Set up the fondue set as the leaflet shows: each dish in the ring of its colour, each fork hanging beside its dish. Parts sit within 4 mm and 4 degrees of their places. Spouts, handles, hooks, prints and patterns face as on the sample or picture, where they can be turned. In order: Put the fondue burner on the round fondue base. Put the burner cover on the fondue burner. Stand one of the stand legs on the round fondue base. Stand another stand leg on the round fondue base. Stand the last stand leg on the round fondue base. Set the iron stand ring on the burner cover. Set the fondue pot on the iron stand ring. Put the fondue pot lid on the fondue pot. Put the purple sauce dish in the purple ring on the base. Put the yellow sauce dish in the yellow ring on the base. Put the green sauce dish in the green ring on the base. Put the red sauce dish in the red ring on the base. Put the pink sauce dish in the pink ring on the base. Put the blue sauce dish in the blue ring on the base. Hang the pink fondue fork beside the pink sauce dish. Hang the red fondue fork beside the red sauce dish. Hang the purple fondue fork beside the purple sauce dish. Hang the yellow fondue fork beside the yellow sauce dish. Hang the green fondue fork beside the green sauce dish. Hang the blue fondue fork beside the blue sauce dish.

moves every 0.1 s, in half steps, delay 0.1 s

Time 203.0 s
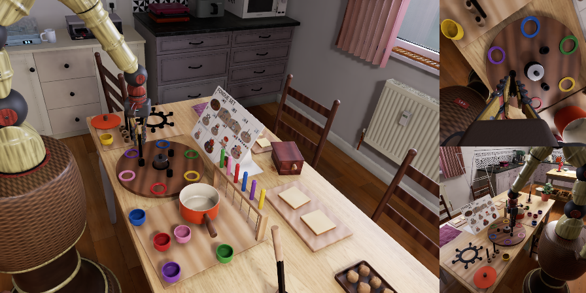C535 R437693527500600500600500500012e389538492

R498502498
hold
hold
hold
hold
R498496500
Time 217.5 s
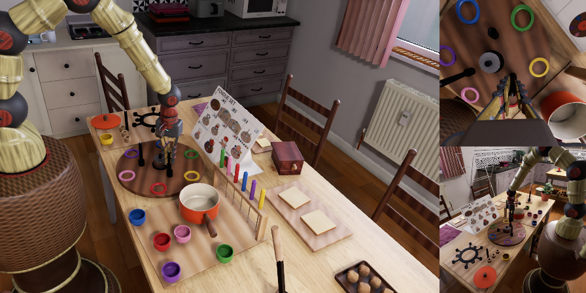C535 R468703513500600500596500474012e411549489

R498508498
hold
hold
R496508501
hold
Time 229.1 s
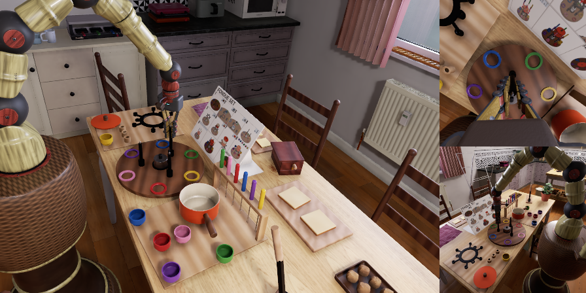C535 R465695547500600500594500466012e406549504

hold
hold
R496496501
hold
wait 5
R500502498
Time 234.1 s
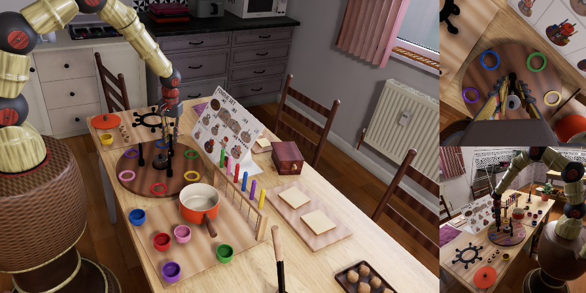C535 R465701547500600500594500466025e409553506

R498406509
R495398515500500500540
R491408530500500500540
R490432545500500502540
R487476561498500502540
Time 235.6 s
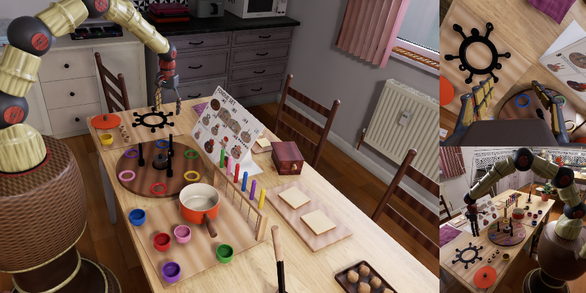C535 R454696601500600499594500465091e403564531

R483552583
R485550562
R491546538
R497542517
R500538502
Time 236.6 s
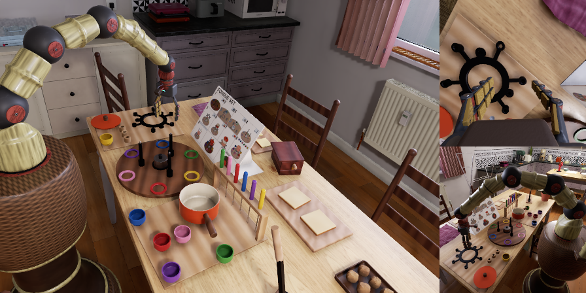C535 R451716619500600500594500465091e404584546

hold
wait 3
R501496496
hold
R501496496
hold
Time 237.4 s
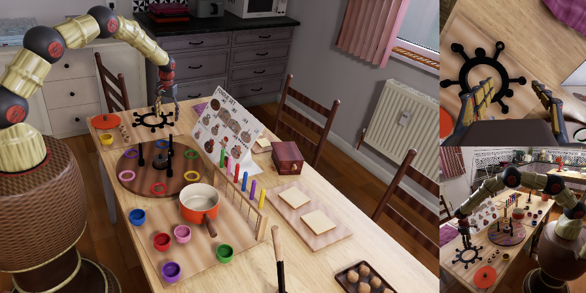C535 R451716619500600500594500465091e404584546

hold
R499496496
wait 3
R499504496
R501514496
R501526496500502500500
R502532498500502500460
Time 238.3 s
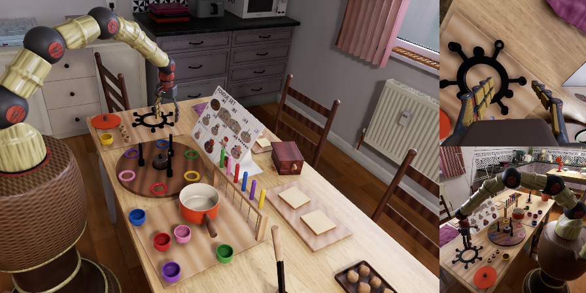C535 R451718618500600500594500465091e404585547

R500526498500500500460
R499512496500500500460
R500500498
R499498496502500500460
R499496496502500500460
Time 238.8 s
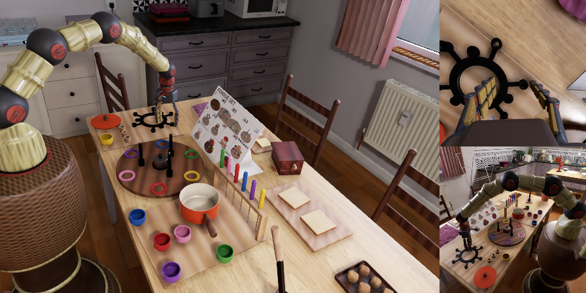C535 R451724618500600500593500465084e405589548

R499496496500500500460
R500496498500500500490
R500496498500500500490
R500496498500500500490
hold
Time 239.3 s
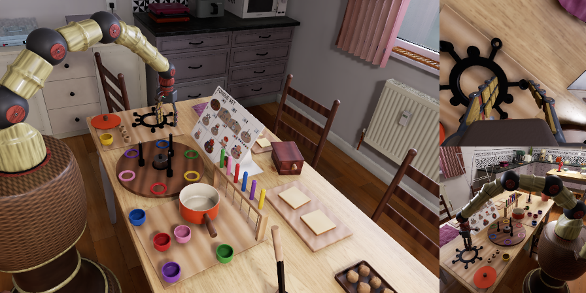C535 R451724618500600500593500464073e405589548

hold
hold
hold
R502488498
R502478498
R501456496
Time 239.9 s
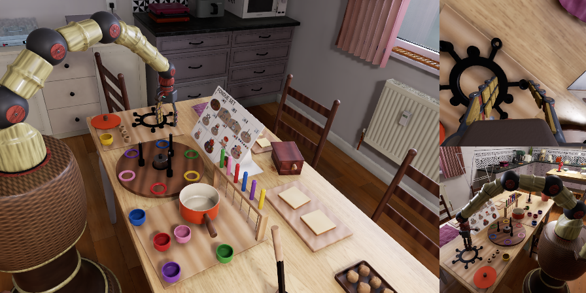C535 R451724618500600500594499465073e405589548

R500434492
R504414479
R507406464
R513410451
R515422438
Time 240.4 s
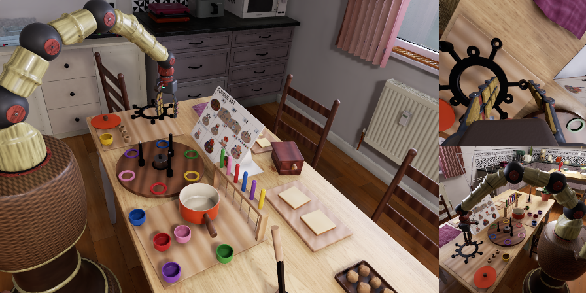C535 R452710615502600500594498465073e403576542

R519436425501502504500
R521446417
R522458410498504502500
R522468408
R523474406
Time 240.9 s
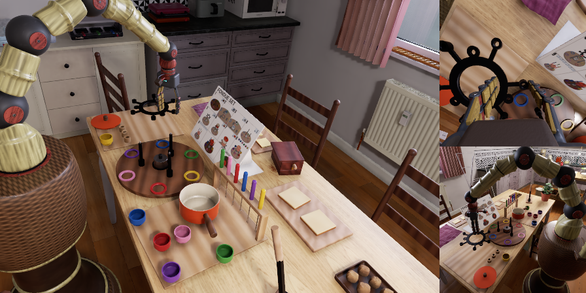C535 R457692595501600500593499463073e402561528

R523478404501502504500
R523480404
R525482406500504502500
R523482404
R523482406
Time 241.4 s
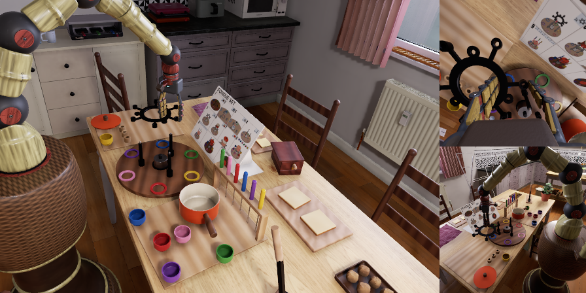C535 R463688570501600500592499462073e403551514

R523480406500502502500
R523482406
R521482405498504502500
R521482407
R523482406
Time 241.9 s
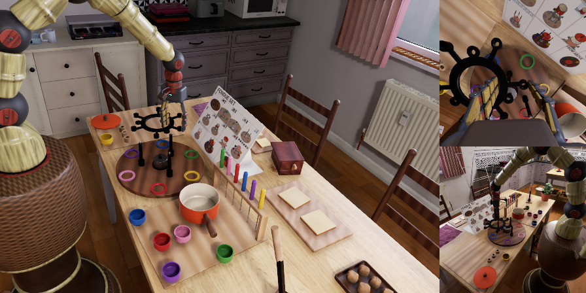C535 R469684545501600500592499460073e403545500

R522484408500502502500
R519486417
R515492430
R510504455498502502500
R503518481
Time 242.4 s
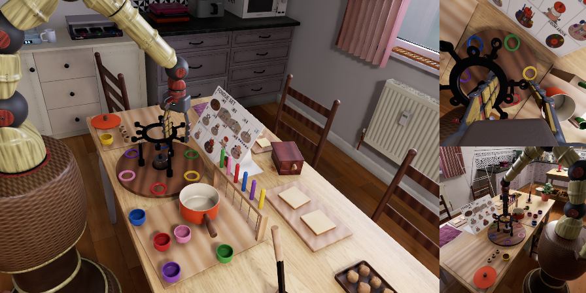C535 R474682524501600500591499459073e404542489

R497518496
R496508501
R496498501
R496496499502500502500
hold
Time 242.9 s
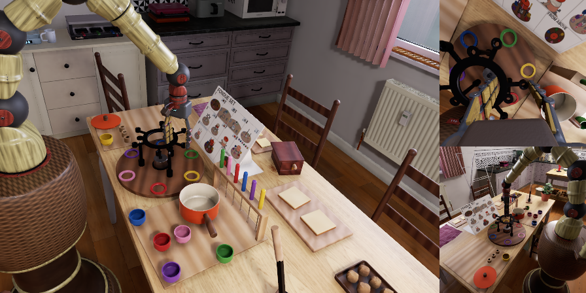C535 R475686520501600499591499458073e406544489

R498494500503500504500
Re512496508
hold
R496494499
hold
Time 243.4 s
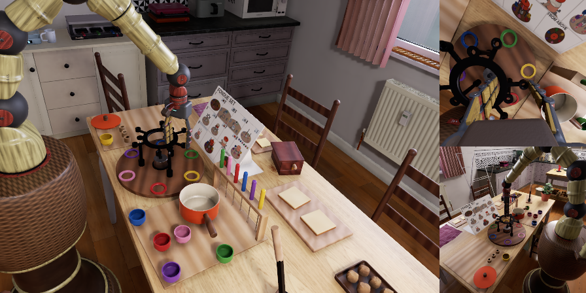C535 R476686520500600500591500458073e407543489

hold
hold
hold
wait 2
R494494503
hold
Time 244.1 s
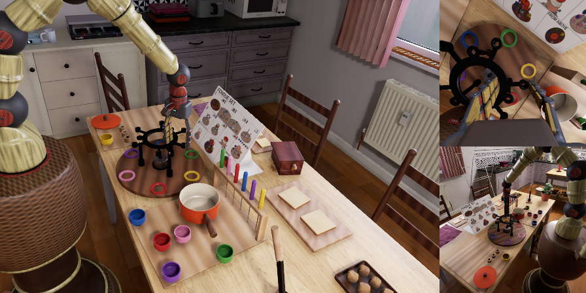C535 R476686520500600500591500458073e407543489

hold
hold
R496500499
R496506499
R496512499
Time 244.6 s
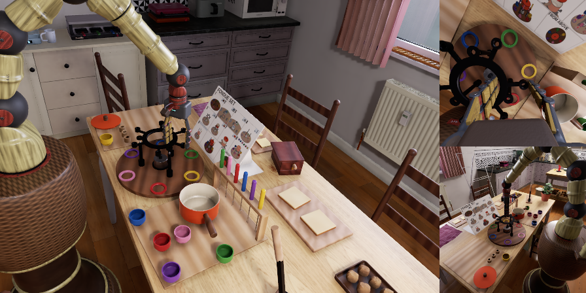C535 R475686520500600500591500458073e407543489

R496514501500502502500
R496516501
R498512498
R498508498
R496502499
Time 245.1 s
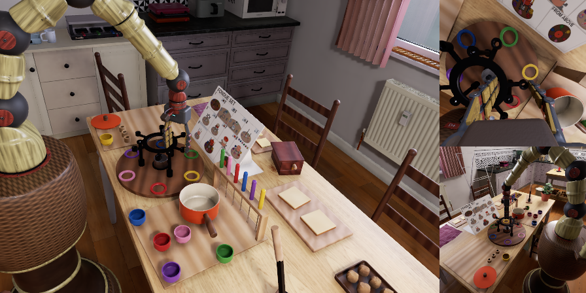C535 R475692520500600500590500457073e409546490

R496498499
hold
hold
R496500501500500500512
hold
hold
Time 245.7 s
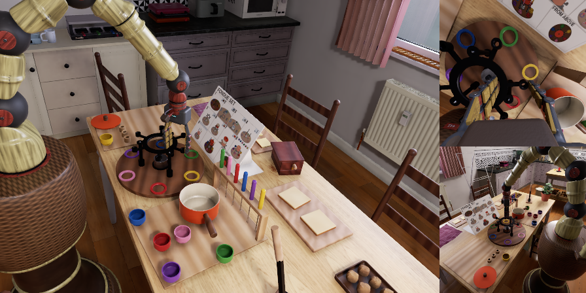C535 R475692520500600500590500457073e410546491

hold
hold
R498496498
hold
hold
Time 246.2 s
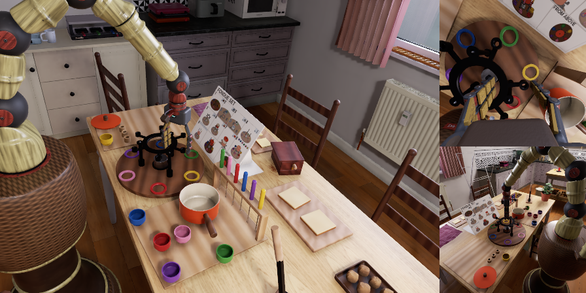C535 R475693520500600500590500457085e410546491

hold
R498490500
R500480498
R502462491
R509450482500498500460
R526454463500496500460
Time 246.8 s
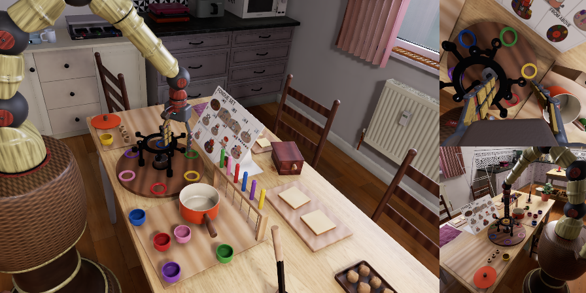C535 R476688519500600500591500457085e408545490

R542472443500494500460
R554496429500494500500
R559512422500494500500
R560518420500494498460
R560518418500492498460
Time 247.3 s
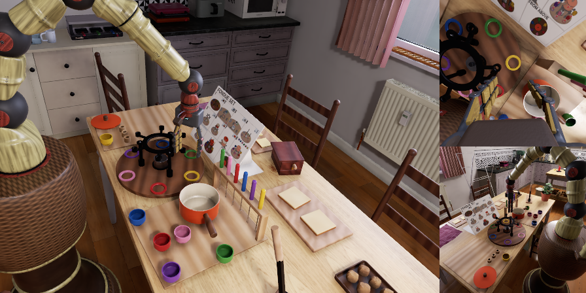C535 R488685502499600501593501462069e413545482

R558518418498492498465
R560518418498494498500
R560518420500494498500
R558520420500492498500
R558520420498492498500
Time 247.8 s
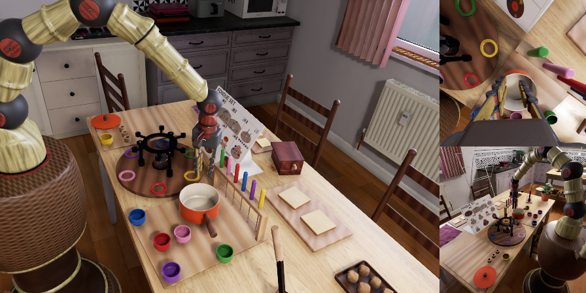C535 R505691481499600501595501469030e425553473

R555520425498494498500
R545518439500494498500
R532518455
R516518475
R502520491
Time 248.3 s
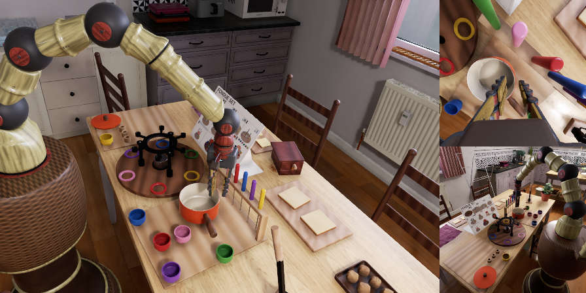C535 R518697464499600501596501473030e435562464

R498516500
R498510500
hold
hold
hold
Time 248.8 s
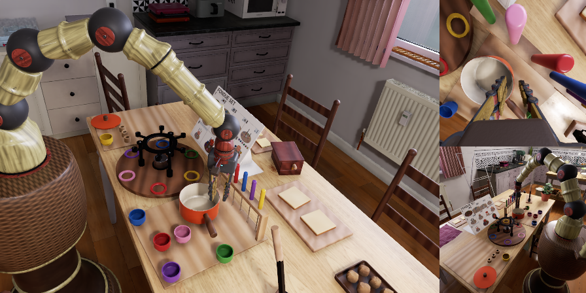C535 R518701464499600500596501473030e437565464

R496496501
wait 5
R498502498500498498500
R498514498
R497536496
R500554498
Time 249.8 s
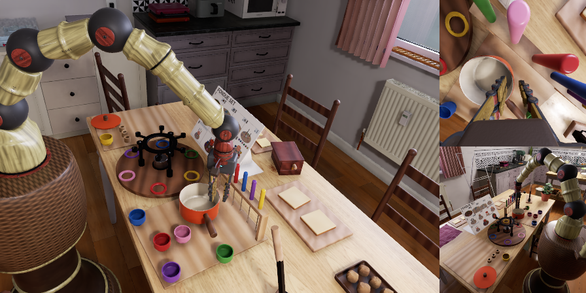C535 R518703464500600500597500474030e437565464

R498558498
R498546500500500500470
R496526501
R496510501
R496500499500500498500
